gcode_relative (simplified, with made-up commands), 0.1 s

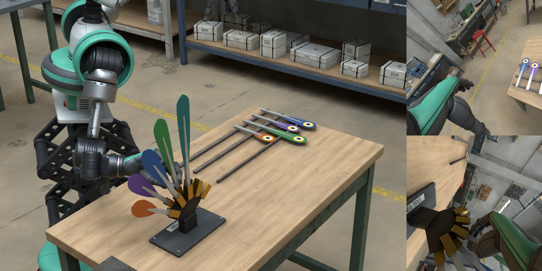R 141 -739 173, 60 -75 -28, 80 57 19, 10, tips 16 34 125, 24 60 125, 7 59 126, -9 40 60, -20 38 54. L 527 17 351, 0 0 -100, -100 0 0, 96, tips 15 12 123, 21 -106 124, 4 -106 125, -13 -107 122, -28 -104 102. Base. Camera -138 -2014 1015, 24 85 -48, 95 -29 -4

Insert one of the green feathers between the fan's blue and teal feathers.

T1 G91 G1 X-3.0 Y7.2 Z1.5 A0.6 B0.5 C0.2 S13.9
T1 M100 (thumb) 0.4 -1.2 0.1
T1 M100 (index) 0.0 1.1 0.1
T1 M100 (middle) 0.0 1.1 0.0
